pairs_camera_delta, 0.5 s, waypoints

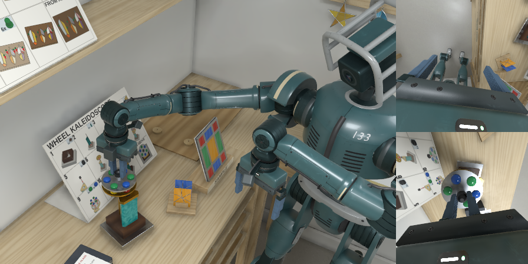R -239 119 1351, -6 80 59, 91 30 -31, 23. L 148 174 1137, -6 80 60, -69 -46 55, 110. Base. Camera 1145, 6 -80 -60

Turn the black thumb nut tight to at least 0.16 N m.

R: position x=+0 y=+0 z=+0 rotation rx=+1.2 ry=-15.5 rz=-11.5 grip=+15 | L: position x=+0 y=+0 z=+0 | base forward=+0 left=+0 turn_left=+0.0
